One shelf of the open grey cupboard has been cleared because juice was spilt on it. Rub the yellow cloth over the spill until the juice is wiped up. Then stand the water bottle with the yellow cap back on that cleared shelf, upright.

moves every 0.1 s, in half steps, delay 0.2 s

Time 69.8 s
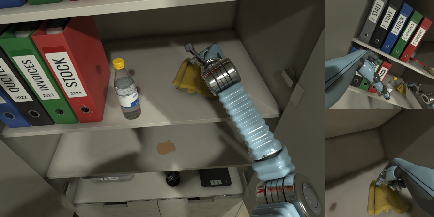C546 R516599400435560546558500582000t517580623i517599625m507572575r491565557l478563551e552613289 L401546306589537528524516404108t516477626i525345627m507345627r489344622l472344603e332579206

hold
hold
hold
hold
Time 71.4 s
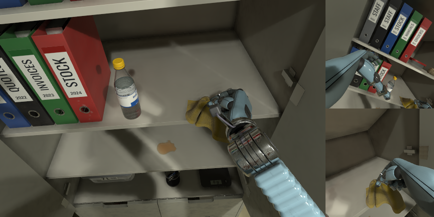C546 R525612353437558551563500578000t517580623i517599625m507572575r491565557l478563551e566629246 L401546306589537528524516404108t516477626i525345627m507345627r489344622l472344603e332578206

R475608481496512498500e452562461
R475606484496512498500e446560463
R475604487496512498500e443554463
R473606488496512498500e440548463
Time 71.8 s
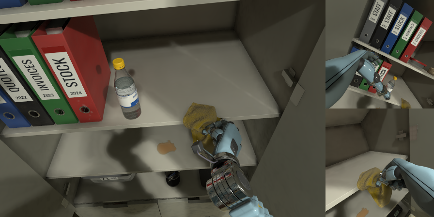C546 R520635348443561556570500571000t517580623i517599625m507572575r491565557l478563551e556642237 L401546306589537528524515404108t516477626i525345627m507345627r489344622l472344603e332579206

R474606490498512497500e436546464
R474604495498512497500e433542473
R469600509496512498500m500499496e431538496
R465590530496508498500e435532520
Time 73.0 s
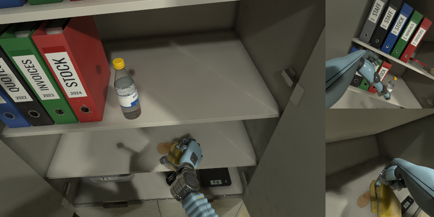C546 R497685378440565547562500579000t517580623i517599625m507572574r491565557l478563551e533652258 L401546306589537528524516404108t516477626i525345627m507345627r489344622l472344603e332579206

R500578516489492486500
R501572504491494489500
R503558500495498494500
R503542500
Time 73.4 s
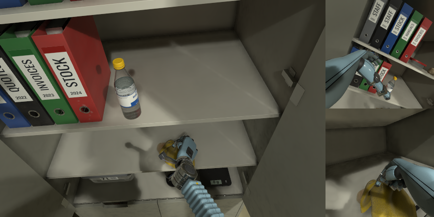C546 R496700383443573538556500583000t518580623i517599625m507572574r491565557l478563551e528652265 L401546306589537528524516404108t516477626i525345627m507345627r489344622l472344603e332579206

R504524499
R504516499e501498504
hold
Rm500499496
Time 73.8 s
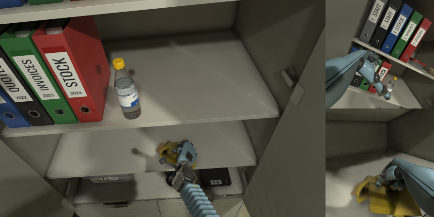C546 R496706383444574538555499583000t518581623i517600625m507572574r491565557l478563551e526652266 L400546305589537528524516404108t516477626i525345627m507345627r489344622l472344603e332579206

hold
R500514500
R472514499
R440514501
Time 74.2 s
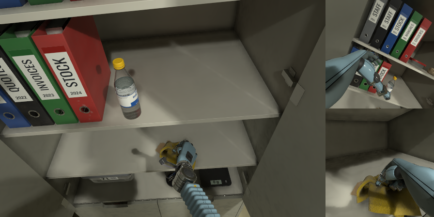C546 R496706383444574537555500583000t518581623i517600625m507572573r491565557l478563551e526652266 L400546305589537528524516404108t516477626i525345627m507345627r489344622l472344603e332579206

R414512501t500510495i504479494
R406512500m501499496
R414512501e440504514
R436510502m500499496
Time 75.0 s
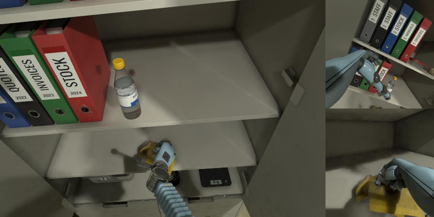C546 R474706384444574537555500584000t520582622i521601626m507571570r491565557l478563551e512653270 L400546305589537529524516404108t516477626i525345627m507345627r489344622l472344603e332579206

R603508518
R592508517m500499497e550480512
R551508513
R503508513
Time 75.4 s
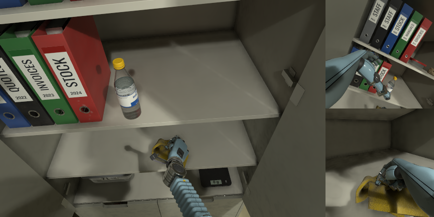C546 R492706388444574537555500583000t520582622i521601626m507570569r491565557l478563551e522650272 L401546306589537528524516404108t516477626i525345627m507345627r489344622l472344603e332578206

R457508513
R423508515
R405508515
R406508513
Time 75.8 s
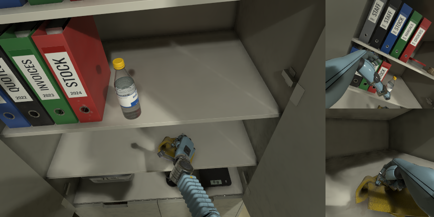C546 R489706391444574538556500583000t520582622i521601626m507570568r491565557l478563551e516650275 L401546306589537528524516404108t516477626i525345627m507345627r489344622l472344603e332579206

R426508509
R461508508
R516508505e509494508
R562508505
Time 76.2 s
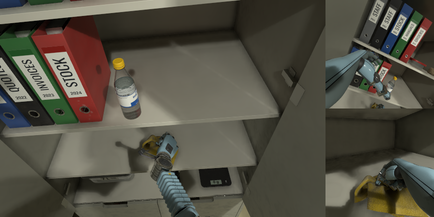C546 R474706394444574537555500583000t520582622i521601626m507570568r491565557l478563551e504648280 L400546305589537529524516404108t516477626i525345627m507345627r489344622l472344603e332579206

R595510505
R604508503
R600508501
R582508497
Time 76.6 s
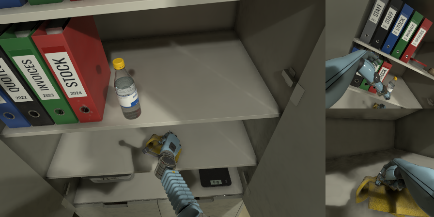C546 R485706395444574537555500584000t520582622i521601626m507570568r491565557l478563551e514648279 L400546306589537529524516404108t516477626i525345627m507345627r489344622l472344603e332578206

R529508488
R473508478e495512484
R435508472
R417506471
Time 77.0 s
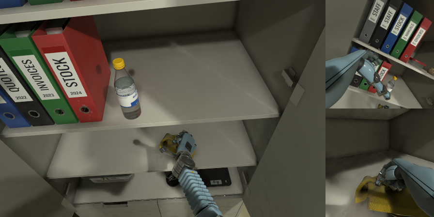C546 R494706393444574538556500583000t520582622i521601626m507570568r491565557l478563551e519648276 L401546306589537528524516404108t516477626i525345627m507345627r489344622l472344603e332578206

R422498472500500500500
R442484472502502503500
R478452472506504511500
R511424469508506514500e544514456
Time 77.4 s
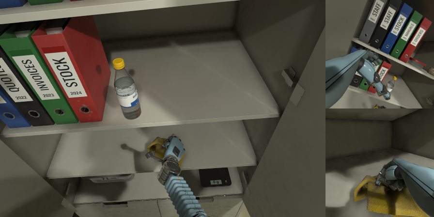C546 R480705388444574538556499583000t520582622i521601626m507570568r491565557l478563551e512653271 L400546306589537528524516404108t516477626i525345627m507345627r489344622l472344603e332579206

R534414456508506514500
R544418443507504512500
R551432429506502508500
R554446420e573496425
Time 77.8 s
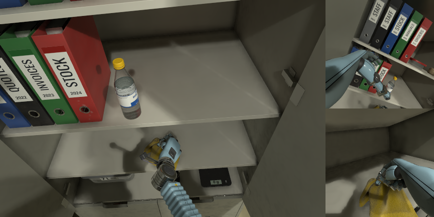C546 R482689380440567544560500580000t520582622i521601626m507570568r491565557l478563551e522656259 L401546306589537528524516404108t516477626i525345627m507345627r489344622l472344603e332579206

R555454414500498500500
R556458413 L502500499
R556458413
R553458415e568468421
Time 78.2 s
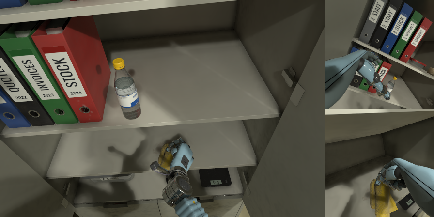C546 R493678362439565546560500580000t520582622i521601626m507570568r491565557l478563551e537654242 L401546306589537528524516404108t516477626i525345627m507345627r489344622l472344603e332579206

R545464427
R535472444
R519484470500498500500
R504494489
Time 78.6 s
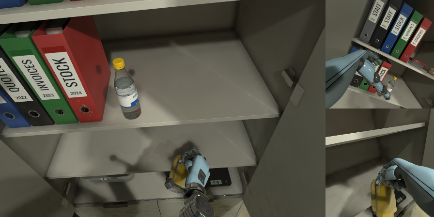C546 R505670344439565546560500580000t520582622i521601626m507570568r491565557l478563551e548648227 L401546306589537528524516404108t516477626i525345627m507345627r489344622l472344603e332579206

hold
R500498500
hold
hold
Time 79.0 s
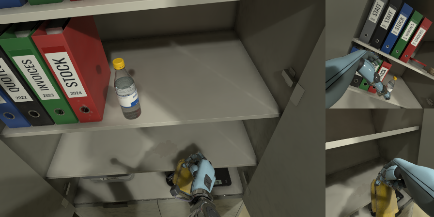C546 R505669342439565545559500580000t520582622i521601626m507570568r491565557l478563551e549647226 L401546306589537528524516404108t516477626i525345627m507345627r489344622l472344603e332579206

hold
R502498499
hold
hold
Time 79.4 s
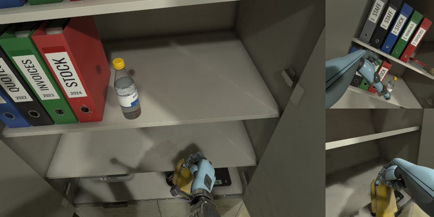C546 R505669342439565545559500581000t520582622i521601626m507570568r491565557l478563551e549647226 L401546306589537528524516404108t516477626i525345627m507345627r489344622l472344603e332579206

hold
hold
hold
R500500500
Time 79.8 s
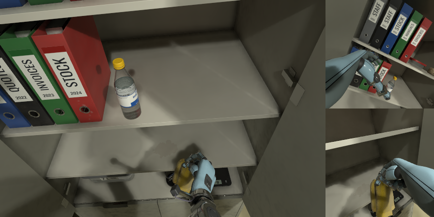C546 R505669342439565545559500580000t520582622i521601626m507570568r491565557l478563551e549647226 L401546306589537528524516404108t516477626i525345627m507345627r489344622l472344603e332579206

hold
hold
R507478502
R516446508501500502500
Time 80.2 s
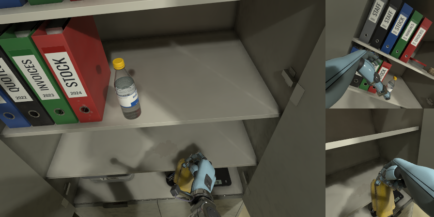C546 R505669342439565545559500580000t520582622i521601626m507570568r491565557l478563551e549647226 L401546306589537528524516404108t516477626i525345627m507345627r489344622l472344603e332579206

R524420512501500504500e545466528
R530404512501500504500e553456535
R531396514502500503500e551452536
R531396514502500503500e547448537
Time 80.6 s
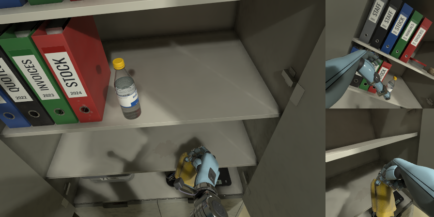C546 R510653344438563546560501580000t520582622i521601626m507570568r491565557l478563551e557641231 L401546306589537528524516404108t516477626i525345627m507345627r489344622l472344603e332579206

R531396514502500503500e545444538
R531394514502500503500e541442536
R531396517502500503500e537440537
R529396521504502502500e530438542
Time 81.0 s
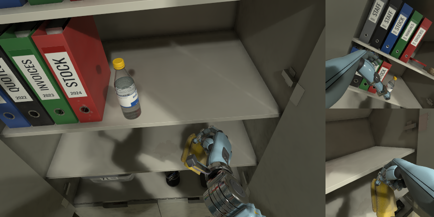C546 R516632347437561547560501580000t520582622i521601626m507570568r491565557l478563551e567628239 L401547306589537528524516404108t516477626i525345627m507345627r489344622l472344603e332579206

R524402534504502505500e524442550
R518408549504500505500
R510420568
R502436587502498499500
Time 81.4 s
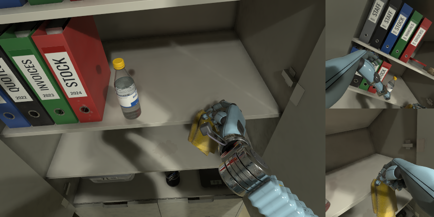C546 R522610353435558549561501579000t520582622i521601626m507570568r491565557l478563551e573616250 L401546306589537528524516404108t516477626i525345627m507345627r489344622l472344603e332579206

R492458600500498497500
R483478605500498497500
R477492607499498498500
R474500609499498498500
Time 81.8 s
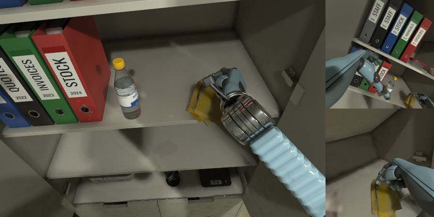C546 R522597373435559548560500580000t520582622i521601626m507570568r491565557l478563551e568609271 L401546306588537529524516404108t516477626i525345627m507345627r489344622l472344603e332579206

R474502609500498497500e445490579
R473504608500498497500e441484574
R474518597499498496500
R477538581497496492500
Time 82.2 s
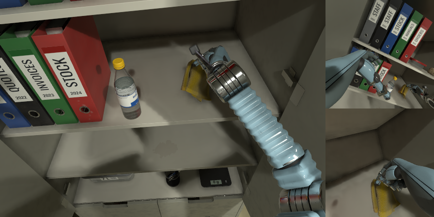C546 R516596400434560545557501582000t520582622i521601626m507569568r491565557l478563551e556606289 L401546306588537529524516404108t516477626i525345627m507345627r489344622l472344603e332579206

R484560558495496491500
R491580535496496488500
R495584516495496487500
R498578507494496489500t498509496
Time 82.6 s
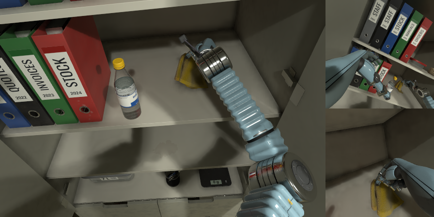C546 R513605413436565541555501584000t520582622i521601626m507569568r491565557l478563551e547607297 L400547306589537528524515404108t516477626i525345627m507345627r489344622l472344603e332579206

R498554504495498494500t498507499i500482495m500499499r499500501l501499501
R498524501t497500503i498494499m500500502r500497504l501500502
Rt497491504i497508501m500499506r500497509l502497507
Rt498486502i498512501m501501511r500500512l501499506
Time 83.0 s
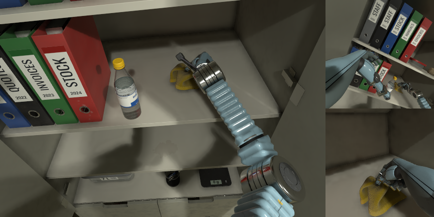C546 R513619415440570537553501585000t519580624i519599626m507569569r490564558l478562552e545610296 L401546306589537528524515404108t516477626i525345627m507345627r489344622l472344603e332579206

Rt497485501i498511501m501502509r500501509
R500502500t497489500l501500502
Rt498497500i500501500m500501503l501500502
Rt498501498m501502501l501500502
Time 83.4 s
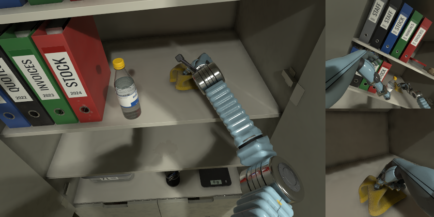C546 R513619414440571537553501585006t518568627i516612628m507567579r491563570l479561558e545610296 L401546306589537528524516404108t516477626i525345627m507345627r489344622l472344603e332579206

Rt498499499m500501501l500500502
Rt499501498i500499500l500500502
Rl501500502
Rt499501499
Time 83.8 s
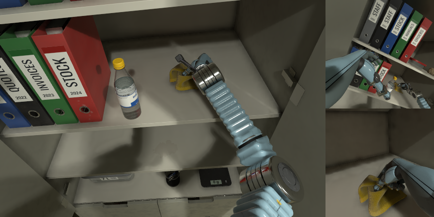C546 R513620414440571537553501585009t517565627i516612628m506569581r491563571l479561561e545610296 L401546306589537528524516404108t516477626i525345627m507345627r489344622l472344603e332579206

Rt499500500i500499500
R501486492501500502500t499496502i500503501
R504466479504502505500t499486504i499518502e520492490
R504446466505504506500t499470501i499533500e528490483
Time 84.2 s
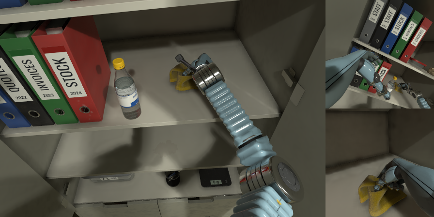C546 R513619414440570537553501585009t517565627i516612628m506569582r491563571l480561562e546610296 L401546306589537528524516404108t516477626i525345627m507345627r489344622l472344603e332579206

R500432454507504509500t499471498i500524499e531490481
R485442445505494509500t500494500i501496498e532496475
R466462440502480506500t500501498i501498498e532498473
R449480438501472504500t500495499i500513499e529500472
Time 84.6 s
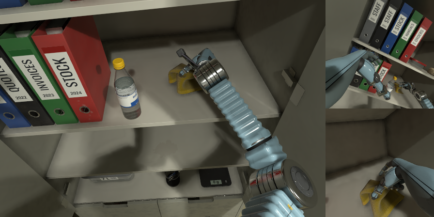C546 R513607406437565542555500584052t516536628i516641629m507568582r491563571l480561562e552608292 L401546306589537528524516404108t516477626i525345627m507345627r489344622l472344603e332579206

R439494438501468504500t500486498i500519499
R435500436501468504500t500490499
R432502436501468504500t500491499
R432502436501468504500i500501500
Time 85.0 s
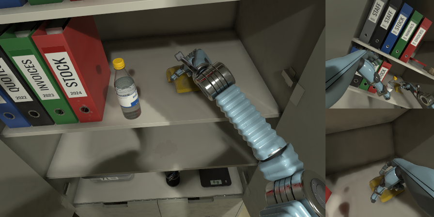C546 R499603390427562527534500594064t516529627i516651627m507568582r491563571l480561562e557610286 L401546306589537528524516404108t516477626i525345627m507345627r489344622l472344603e332579206

R432502436501468507500t500497499
R440502443501472507500
R453502456501478507500t500500499
R471502472501484504500
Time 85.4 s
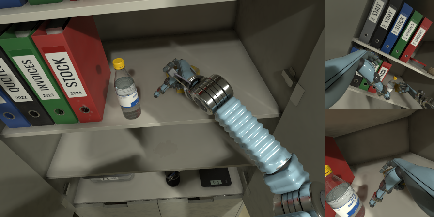C546 R484604376420559511513500599069t516525627i516652627m507568582r491563571l480561562e559612282 L401546306589537528524516404108t516477626i525345627m507345627r489344622l472344603e332579206

R489500489
hold
hold
hold
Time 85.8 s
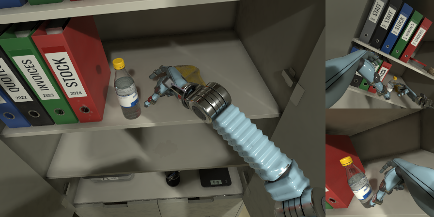C546 R480604373418558505507500600068t516526626i516652627m507568582r491563571l480561562e560613281 L401546306589537528524516404108t516477626i525345627m507345627r489344622l472344603e332579206

hold
R497500500
hold
hold
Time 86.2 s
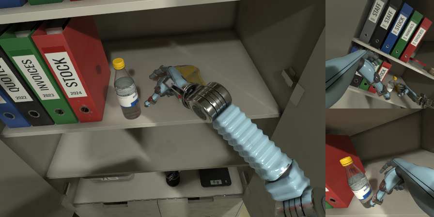C546 R480604373418558505506500600068t516526626i516652627m507568582r491563571l480561562e559613281 L401546306589537528524516404108t516477626i525345627m507345627r489344622l472344603e332579206

hold
Ri501500500m500501501
Rt500499500i503501500m500505514r499502505l500500502
Rt500498500i506502500m498528536r499509529l502498520
